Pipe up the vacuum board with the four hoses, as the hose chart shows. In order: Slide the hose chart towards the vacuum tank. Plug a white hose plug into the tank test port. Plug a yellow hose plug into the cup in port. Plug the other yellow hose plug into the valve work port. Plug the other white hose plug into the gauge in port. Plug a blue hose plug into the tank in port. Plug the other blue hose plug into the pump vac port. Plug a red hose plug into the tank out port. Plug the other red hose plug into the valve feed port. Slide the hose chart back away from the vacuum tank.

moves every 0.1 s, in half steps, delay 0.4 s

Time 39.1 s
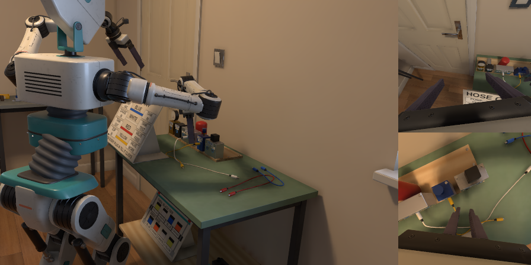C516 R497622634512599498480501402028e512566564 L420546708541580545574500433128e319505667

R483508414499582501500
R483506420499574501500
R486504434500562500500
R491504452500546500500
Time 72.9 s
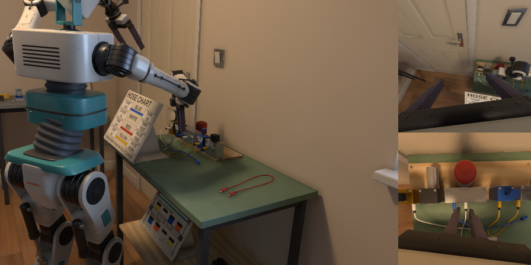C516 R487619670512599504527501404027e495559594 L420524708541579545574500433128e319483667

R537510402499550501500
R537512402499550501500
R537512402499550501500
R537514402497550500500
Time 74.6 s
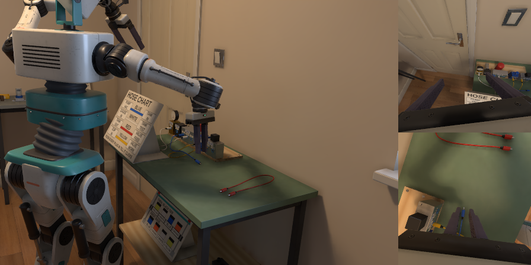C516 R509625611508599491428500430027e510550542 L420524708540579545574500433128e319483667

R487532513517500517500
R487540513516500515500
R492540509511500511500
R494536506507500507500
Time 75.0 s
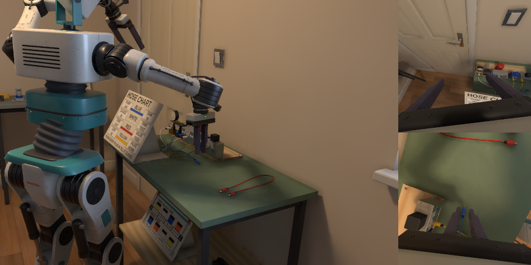C516 R508628613502600498428500430027e510549539 L420524708541579545574500433128e319483667

R497524503
R499512499
R501504499
hold
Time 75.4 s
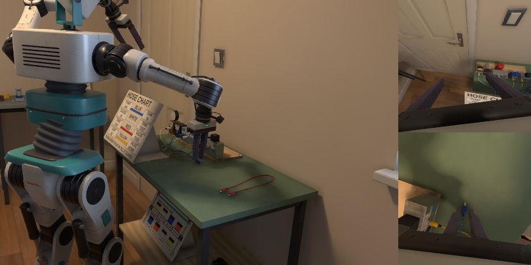C516 R506635615492599507428499430027e509549537 L420524708541579545574500433128e319483667

hold
R500500500500500500473
hold
hold
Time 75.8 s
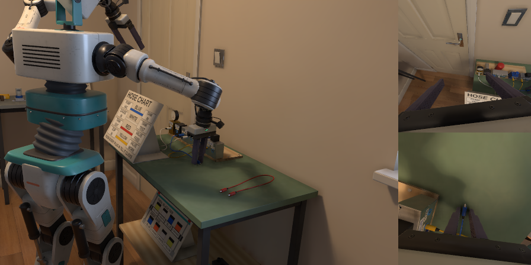C516 R505639615491599509428499430027e509550537 L420524708540579545574500433128e319483667

hold
hold
hold
hold
hold
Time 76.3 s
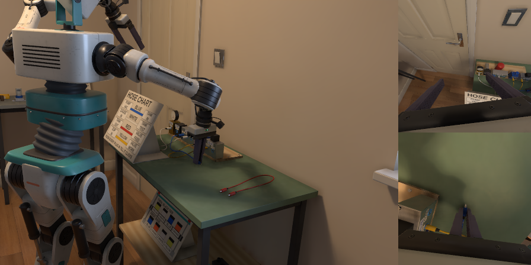C516 R505639615491599509428499430011e509550537 L420524708540579545574500433128e319483667

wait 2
R500478500
R499454504501496499500
R492428523501486496500
R484412545501476493500
R477424570501464490500
R469446590504454487500
R462468602505450486500
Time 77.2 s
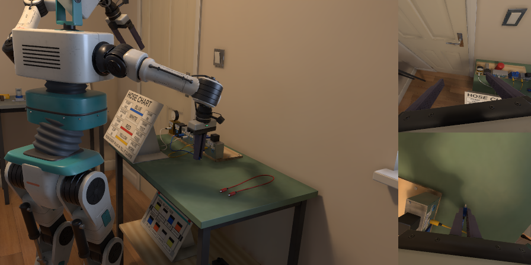C516 R505629617492599509432501427011e510548537 L420524708540579545574500433128e319483667

R459484605505448486500
R455496607507450487500
R453504608510452487500
R453510608511452489500
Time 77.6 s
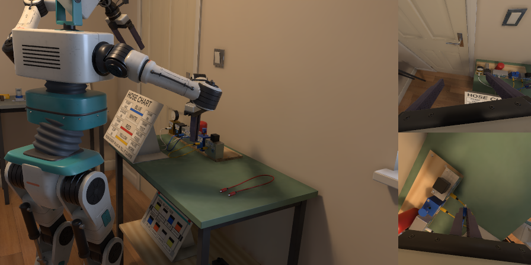C516 R498616635498599510459508409011e509556554 L420524708540579545574500433128e319483667

R453514608511452491500
R452518607513454493500
R452522607514456494500
R452526607515456496500
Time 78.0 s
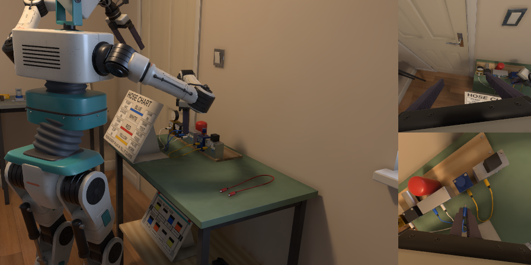C516 R488617659502599515497516401011e503561576 L420524708540579545575500433128e319483667

R453532603515458496500
R462538585514466497500
R470540565511476500500
R484532537507486501500
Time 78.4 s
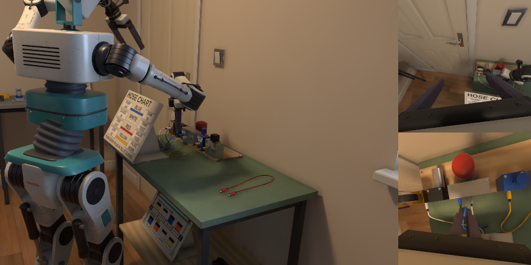C516 R477621682500597524532523408011e494562593 L420524708540579545575500433128e319483667

R495522514e486514503
hold
hold
hold
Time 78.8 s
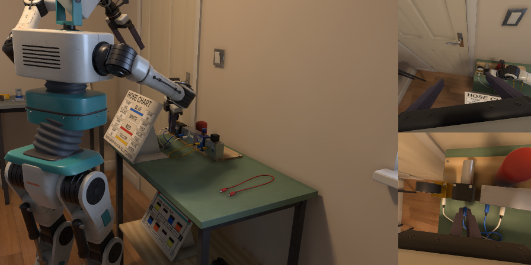C516 R470628697495595530550528418011e486564602 L420524708540579545574500433128e319483667

R504502504
R509502508
R511500508
R514500508503500500500
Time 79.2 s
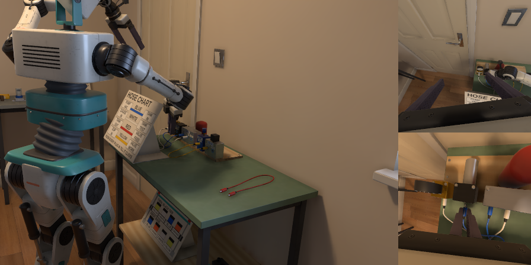C516 R471630697495595531550529418011e485565602 L420524708540579545574500433128e319483667

R516500510
R517500511501502499500
hold
hold
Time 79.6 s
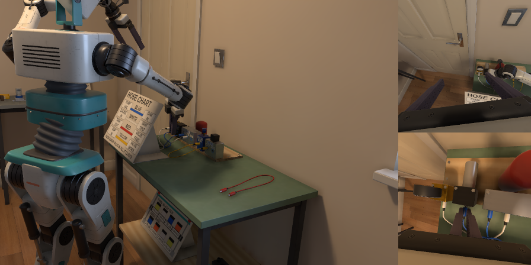C516 R472630699495595531550530418011e485564603 L420524708540579545574500433128e319483667

hold
R517502511
R521502512
R523502514
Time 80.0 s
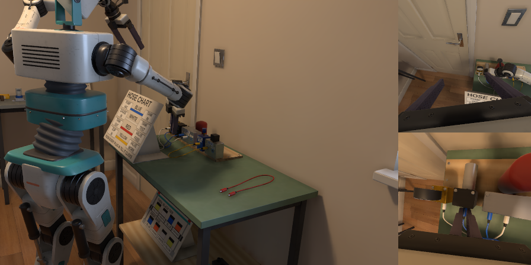C516 R473630699494595531549529418011e484564604 L420524708541579545574500433128e319483667

R524502515
hold
R519502512
hold
hold
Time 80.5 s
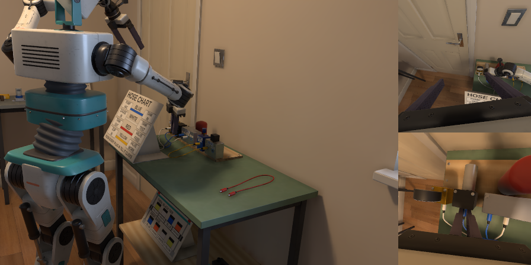C516 R474630700494595530549529418011e484563605 L420524708541579545574500433128e319483667

R509502506
R499502499
R496502499
hold
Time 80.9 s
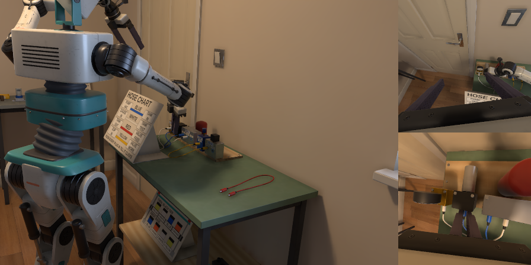C516 R475630700493595530549529418011e484563605 L420524707541579545574500433128e319483667

hold
hold
R496502499499500501516
hold
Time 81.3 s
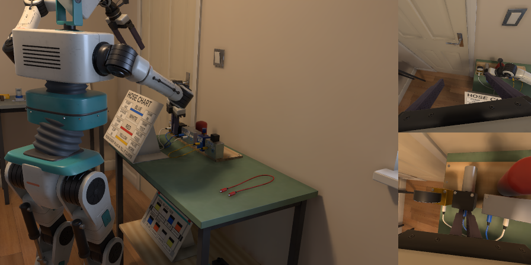C516 R475630700496595532549530418011e485564604 L420524708540579545574500433128e320483667

hold
hold
R501496499
R504482490499504499500
R510466476497512497500
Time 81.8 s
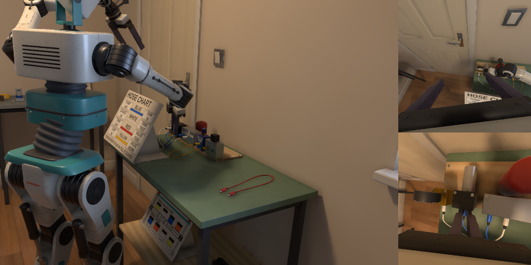C516 R474630700495595532549530418023e485564604 L420524708540579545574500433128e319483667

R520460445494530497500
R531462413491546497500
R537472393489554497500
R538482389489558500500e536508437
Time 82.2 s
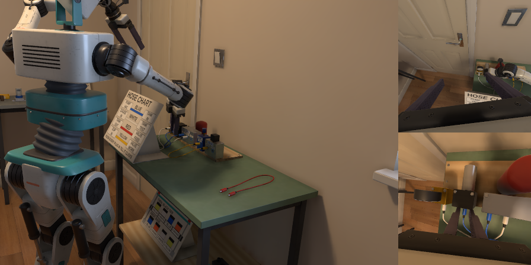C516 R474628699496595531548529417027e486563603 L420524708540579545574500433128e319483667

R539492388489560500500e530510435
R541496386489560500500e529506436
R539498388490558502500
R539500388492558503500
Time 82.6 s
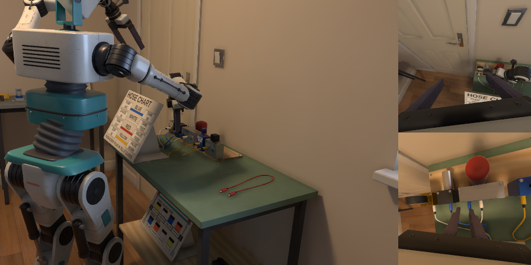C516 R481620679509597524516523404027e497563589 L420524708541579545574500433128e319483667

R539502388492560503500
R538502386492560503500
R538504386493560504500
R539506388494560506500
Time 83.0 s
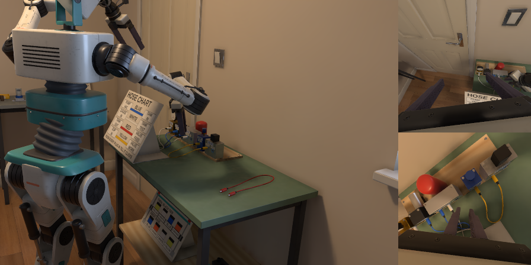C516 R490618655516598513473517405027e503564573 L420524708541579545574500433128e319483667

R539506388494560506500
R538506389496558504500
R537508391496558504500
R537508391496558504500
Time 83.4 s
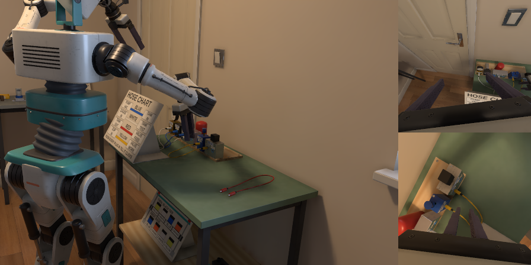C516 R497619633517598503438513423027e507561560 L420524708541579545574500433128e319483667

R537508391497558506500
R537506393499558504500
R537506393499558504500
R537508393499558504500
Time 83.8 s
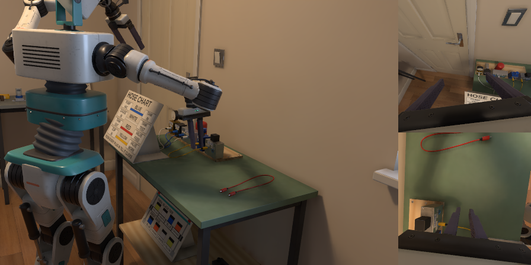C516 R507620606512599492407508463027e510545534 L420524708541579545574500433128e319483667

R538508395501558504500
R538508395501558504500
R538508395500558503500
R537508399501556501500
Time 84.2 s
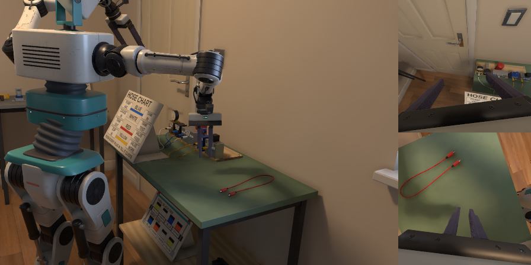C516 R514622585505599488400505501027e508523525 L420524708541579545574500433128e319483667

R533506412501548501500
R526504427501540501500
R516504455501526501500
R508502477500512500500
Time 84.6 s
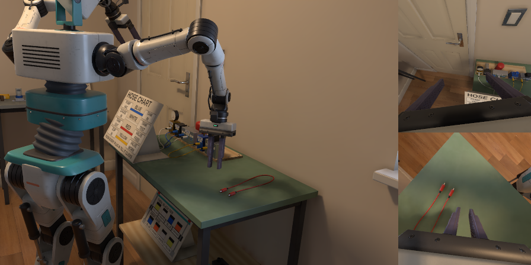C516 R523624559496599489413502550027e501501521 L420524708541579545574500433128e319483667

hold
R500500497
R500500500499500501500
hold
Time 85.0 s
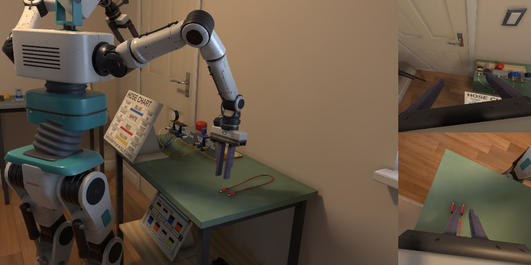C516 R528625546492599492428500570027e499499519 L420524708541579545574500433128e319483667

hold
R503510503
R506522508499498501500
R509538511
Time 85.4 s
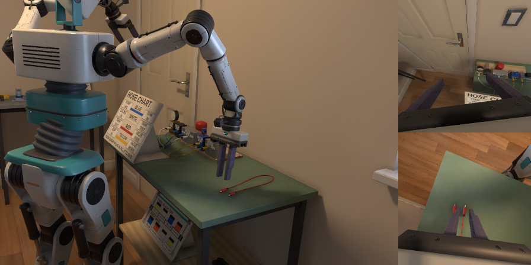C516 R528625545491599492430500571027e499499519 L420524708540579545574500433128e319483667

R509548511499498501500
R506546508
R503538503
R501526501
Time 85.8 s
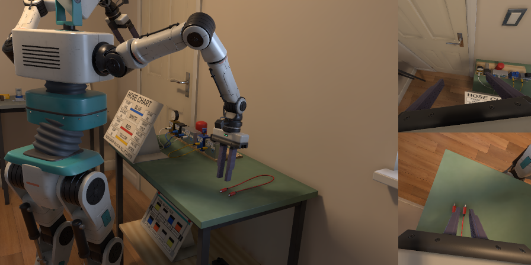C516 R529628546491599491429500570027e502504520 L420524708541579545574500433128e319483667

R500514500
hold
hold
hold
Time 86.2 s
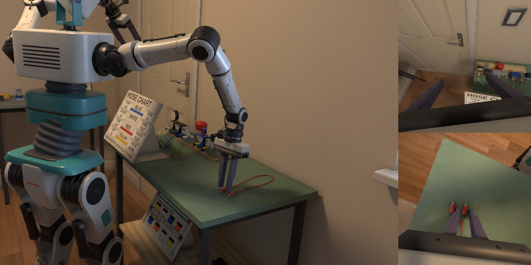C516 R530638547490599490429500570027e505512521 L420524708540579545574500433128e319483667

R500500500500500500473
hold
hold
hold
hold
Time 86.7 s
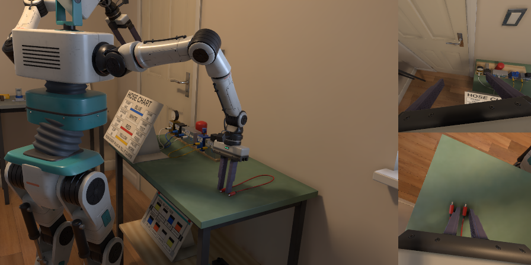C516 R530639547490599490429500570027e505512521 L420524708540579545574500433128e319483667

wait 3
R499480504500496500500
R496458516500488500500
R485444544500468500500
R476442571500450500500
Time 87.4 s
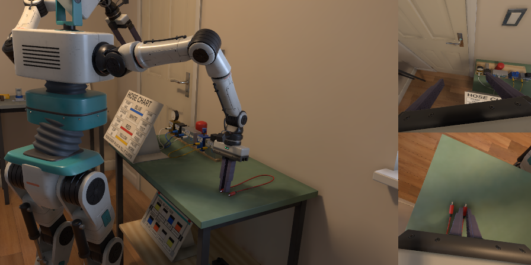C516 R530639547490599490429500570011e505512521 L420524708540579545574500433128e319483667

R472452587500438500500
R469466592500432500500
R466476595501432501500
R466480598501432501500
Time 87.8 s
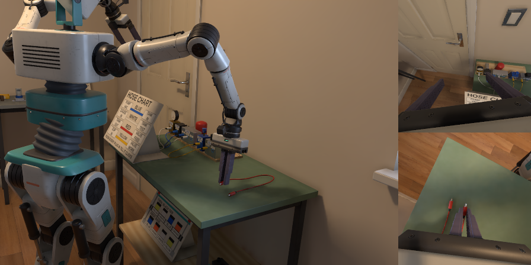C516 R528630554493599489417500556011e503506521 L420524708540579545574500433128e319483667

R467486599501430501500
R467490599500428500500
R466492601500430500500
R466496601500430500500e508622558
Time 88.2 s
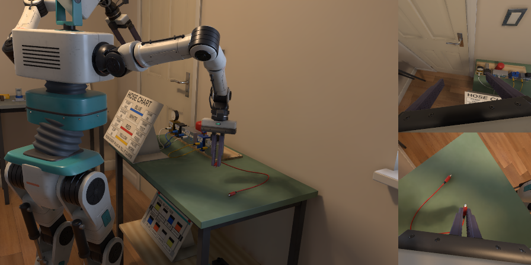C516 R521622574499599487400500509011e507515523 L420524708540579545574500433128e319483667

R466498601500430500500e501604574
R468498602500430500500
R466502601501430501500
R465504602503428500500
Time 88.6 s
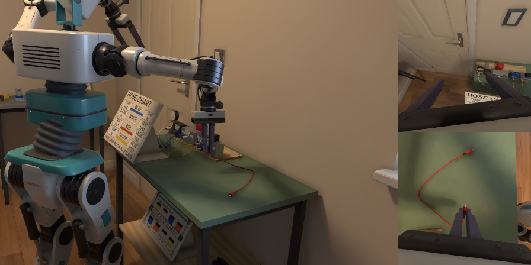C516 R514620594505599488408500462011e510535529 L420524708540579545574500433128e319483667

R463506601501428499500
R463508601500430500500
R466510601501430501500
R465512602501430501500
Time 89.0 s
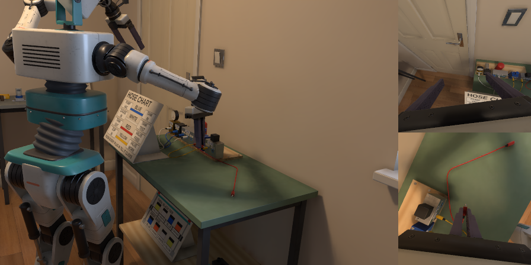C516 R506619619510599493446499416011e508558552 L420524708540579545574500433128e319483667

R465516600503430500500
R466520598503432500500
R472526584501440501500
R475528565501454501500
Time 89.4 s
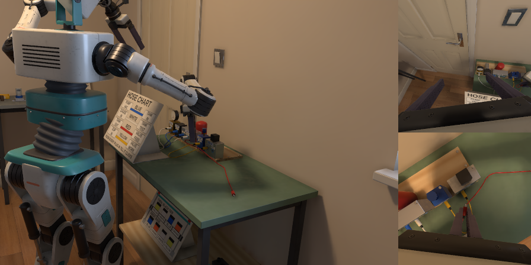C516 R499621639512599498491499400011e505562566 L420524708540579545575500433128e319483667

R485524538503472500500
R496516516501488499500
R500508503
hold
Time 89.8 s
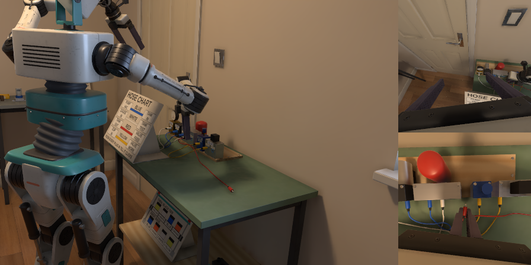C516 R491626661510599504544499410011e498564586 L420524708540579545575500433128e319483667

hold
hold
R503502503501500501500
R507502504
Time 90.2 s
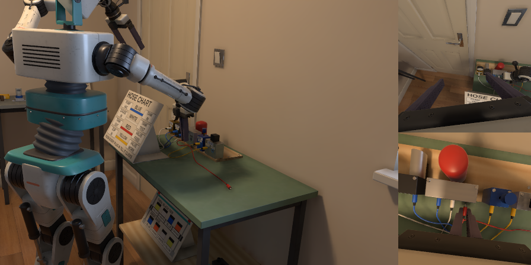C516 R490629665510599506552500414011e497564587 L420524708540579545574500433128e319483667

R513500507
R516498510
R516500513
R517500511
R521502512
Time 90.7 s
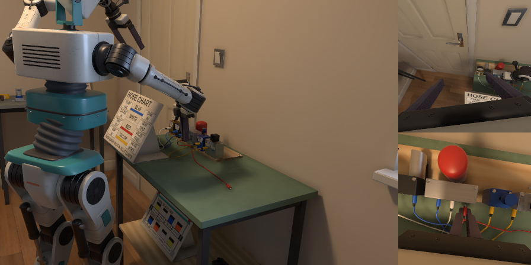C516 R491630665510599506552500414011e497564587 L420524708540579545574500433128e319483667

R526502514
hold
hold
hold
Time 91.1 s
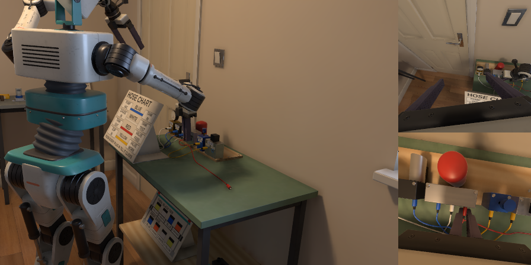C516 R493629667508600505552500415011e497563589 L420524708541579545574500433128e319483667

R506502503
R499502499
R497502497
hold
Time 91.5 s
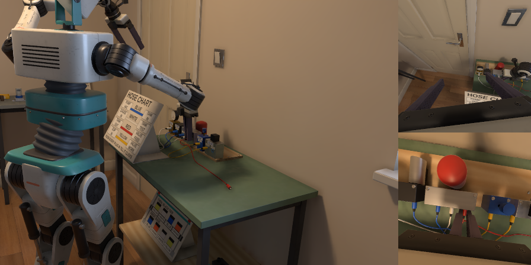C516 R494629667508600505552500415011e497563589 L420524708541579545574500433128e319483667

hold
R497502497499500501516
hold
hold
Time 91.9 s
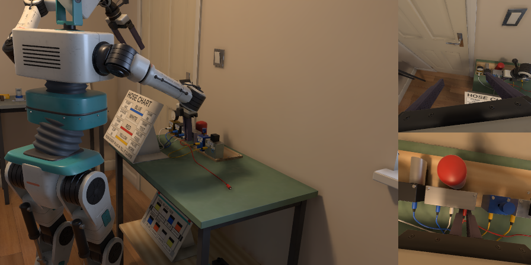C516 R494629667510599507552501414011e497563588 L420524708540580545574500433128e319483667

hold
hold
hold
R500488497500502500500
R501470493500504500500e504498496
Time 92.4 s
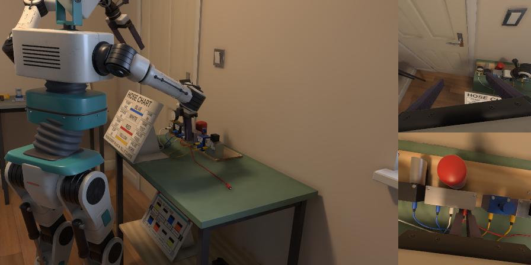C516 R494629667510599506552501414026e497563588 L420524708540579545574500433128e319483667

R508456472500514500500
R518452439499528499500
R527460412500540500500
R530478398499546501500
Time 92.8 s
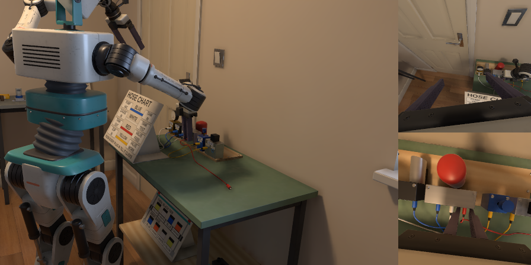C516 R494626666510599506551501414027e498563588 L420524708540579545574500433128e319483667

R534490393499548501500
R534498393499548501500
R535502392499548501500
R537502393499548501500
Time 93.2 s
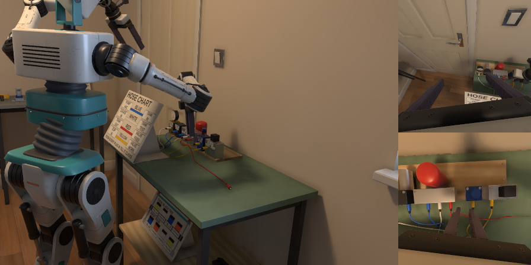C516 R498618652511599504530501404027e503561578 L420524708541579545574500433128e319483667

R537502393499546501500
R538504395499546501500
R538504395499546501500
R538502395497546500500
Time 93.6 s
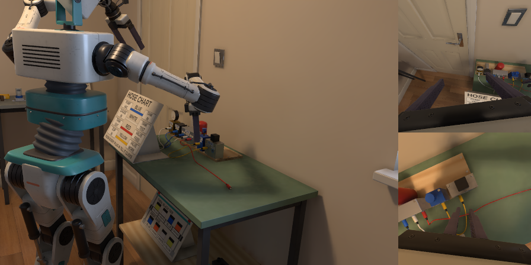C516 R507618626512599500489501401027e509555551 L420524708541579545574500433128e319483667

R538502395497546500500
R537502396499546501500
R537502396500546500500
R538502395500544500500
